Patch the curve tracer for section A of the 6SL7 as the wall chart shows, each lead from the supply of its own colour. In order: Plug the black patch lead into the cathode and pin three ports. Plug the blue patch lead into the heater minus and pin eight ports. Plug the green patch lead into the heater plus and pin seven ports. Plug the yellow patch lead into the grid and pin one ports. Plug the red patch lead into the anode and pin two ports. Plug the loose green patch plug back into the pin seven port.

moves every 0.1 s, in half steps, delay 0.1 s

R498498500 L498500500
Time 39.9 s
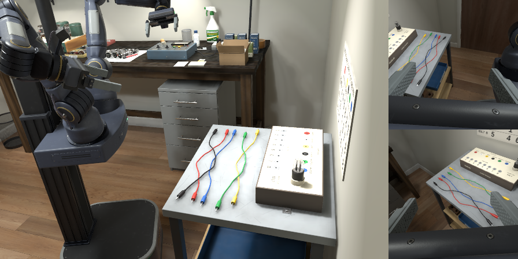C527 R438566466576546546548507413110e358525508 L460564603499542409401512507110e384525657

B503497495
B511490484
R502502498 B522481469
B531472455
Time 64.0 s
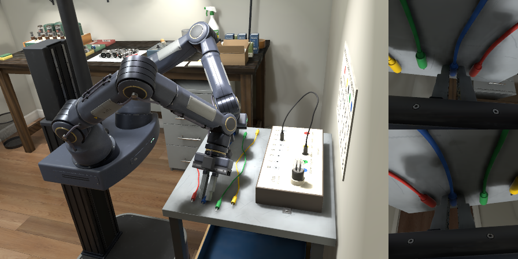C527 R494656445470576443589500453011e457560452 L527656546515576563403500524011e501565571

hold
R498474500507502493500 L498476500489496498500
R498450500516506485500 L498452500479492498500
R498440500522510478500 L496442501471490497500
R500446502524510475500 L500444498467490496500
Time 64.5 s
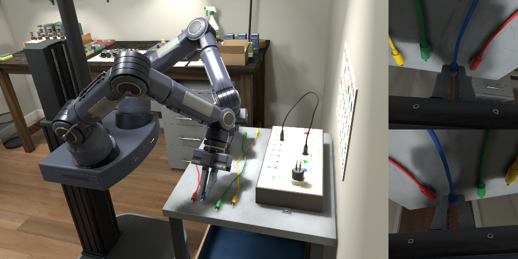C527 R494651445473581448588498452010e452556449 L527651546514581557402502521011e499560575

R504448501526510475500 L503448493465488496500
R508452499526512477500 L504452487465488496500
R513454496526512475500 L507454480464488494500
R517458495526510475500 L510458476464488494500
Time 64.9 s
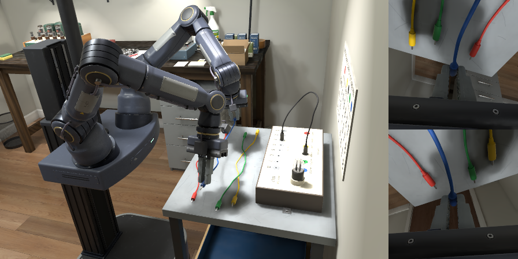C527 R495638444488594468581491442010e435545442 L528638544513594532401510510011e492550591

R519462492526510473500 L513462471463488497500
R521466492526512473500 L514466467465488496500
R522468498526512475500 L519468458465488496500
R519472503526510475500 L523472447465488496500
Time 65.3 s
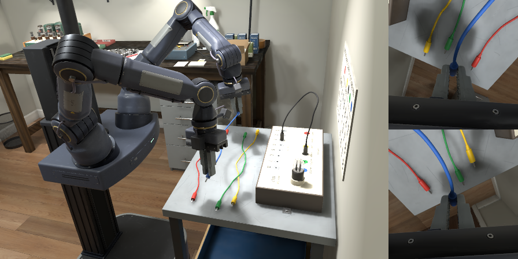C527 R500630443506599487574487434010e424542438 L531630537514599507401514497011e488547598

R511478514526510475500 L532478431464488494500
R501480528524510475500 L542482417464488494500
R497486539524510475500 L548486404464488494500
R496492547524510477500 L546492398467488496500
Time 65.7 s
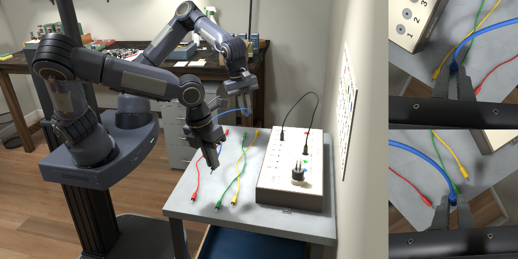C527 R502626446522598502567487427010e416540437 L538626523516598485402514486011e491550598

R501496553524510477500 L540496395469490496500
R510498555522510478500e479504487 L533500392468490494500
R518498556524510475500e489518475 L521500391466490494500
R528498552524510475500e498528466 L511500392466488494500
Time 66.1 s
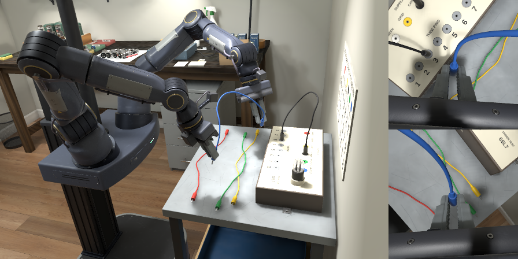C527 R503625457540590516558489420010e410539436 L547625499521591464404512474011e498557589

R537498546526510475500e509538460 L500498398464488494500
R548498540526510475500e519542462 L493500408462488495500
R558498528526510473500e528544466 L495500420462488495500
R568498514524510475500e535548469 L504500432467488496500
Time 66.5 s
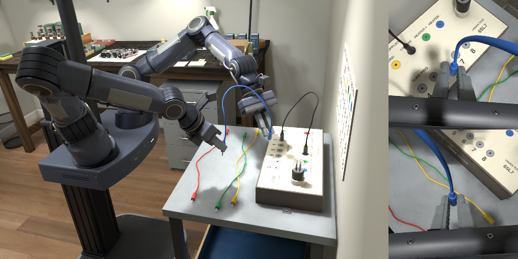C527 R512625467557577528550494414010e411546429 L548626477528578443407506463011e501562580

R581500497519508480500e548554471 L519500440475492496500
R593502487512506486500 L538500442483494497500
R596506478 L558506451491498498500
R593512475502500498500 L568512459496500499500
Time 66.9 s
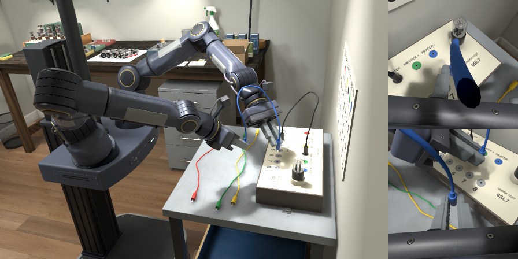C527 R532626466570562535544500410010e425561422 L554626461534564431410500456011e504571570

R577520476 L564520472
R558528481 L553528480
R533530490 L531532492
R514528497 L514528497
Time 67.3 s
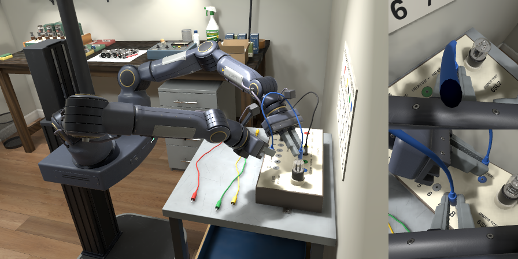C527 R547630461570562535545501411010e433571420 L566630455533564431410499456011e507583563

R504516499 L504516501
hold
L498498502
L498498502
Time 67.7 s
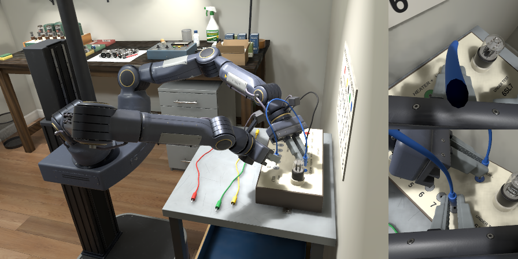C527 R549634460570562535545500411010e435574420 L568635454534564431410500456011e507587561

hold
hold
hold
L497496505
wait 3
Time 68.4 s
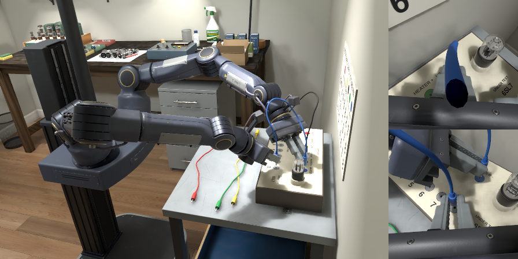C527 R549634460570562535545500410010e435574420 L568634455534564431410500456011e507586562

R498504502 L498502502502500500500
R498510500 L498506502504500501500
R498516500 L498512502
R498518502 L498516502
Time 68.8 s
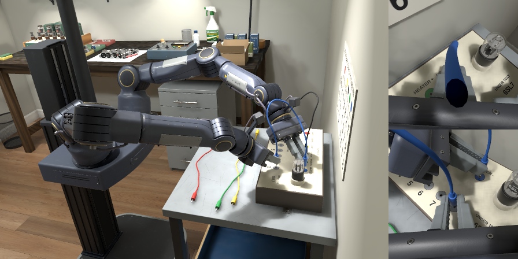C527 R549637460570562535545500411010e436576420 L569636455533565432410500456011e507587561

R498510502 L498512502
R498506502 L498506502
hold
hold
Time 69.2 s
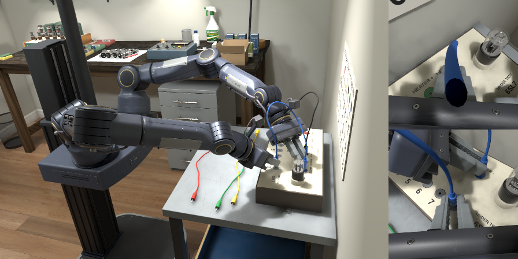C527 R549638460571561535545500410010e436576420 L569637455533565432410500456011e507588561

R498510502 L498512502
R498518502500502500500 L498520502500500500500
R498522502 L498526502
R498526502 L498528502
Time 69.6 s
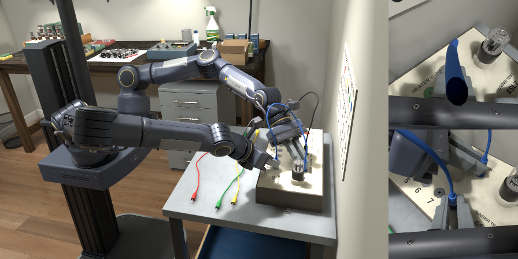C527 R549639460572560535544500410010e436577419 L569638455534564431410500456011e507589561

R498526502 L498528502
hold
R498510502e505496505 L498518502
R498504502499498504511e505492507 L498504500504500501511
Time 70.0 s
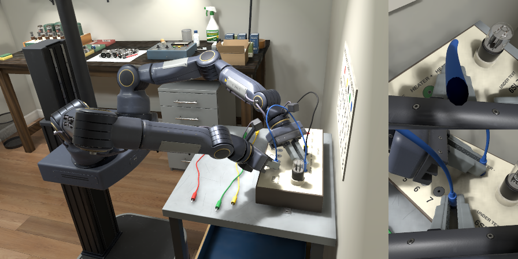C527 R549640460572560535544500410010e436578419 L569640455534563430410500456011e508590561

R498502502e503494506 L498502500
Re505498503
hold
hold
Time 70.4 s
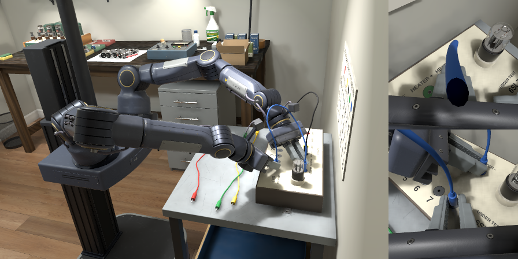C527 R549640460571561535544500410021e436577420 L569640455534564431410500456016e508589561

hold
hold
hold
hold
R478478492495498505500 L488476523508502501500
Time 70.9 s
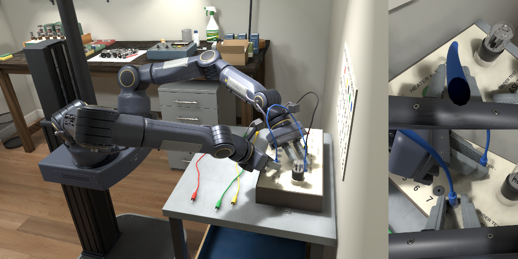C527 R549640460571561535544500410021e437577420 L569640455534564431410500456022e508589561

R460458483488494510500 L475456543514506501500
R454450480482490515500 L467448555523508502500
R456454480477488520500 L463454555529512503500
R458460481473488521500 L461458556533514504500
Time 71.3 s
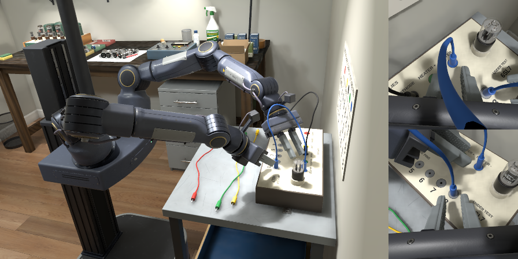C527 R542633457565569533548496412021e432569421 L565633462531572437409504459022e507580566

R460464483473488521500 L460462560533514504500
R462470482474488523500 L460468560533514504500
R463476484474486523500 L461476562533512504500
R463482484474486523500 L461482564533512504500
